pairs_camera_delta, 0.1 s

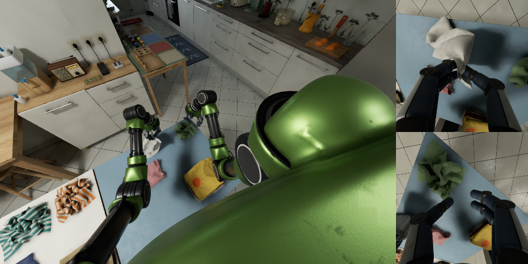R -26 -57 826, 0 53 85, 97 19 -12, 31, tips 0 -25 146, 12 24 147, -12 23 147. L -277 28 813, -19 62 76, 78 -37 50, 0, tips 0 6 143, 12 -7 145, -12 -7 145. Base. Camera 1649, 0 -53 -85

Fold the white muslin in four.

R: grip=+1 thumb thumb_x=+0 thumb_y=+0 thumb_z=+0 index index_x=+0 index_y=+0 index_z=+0 middle middle_x=+0 middle_y=+0 middle_z=+0 | L: position x=+19 y=-4 z=+15 rotation rx=-0.5 ry=-0.5 rz=+1.0 thumb thumb_x=+0 thumb_y=-5 thumb_z=-2 index index_x=+0 index_y=+4 index_z=-2 middle middle_x=+0 middle_y=+4 middle_z=-2
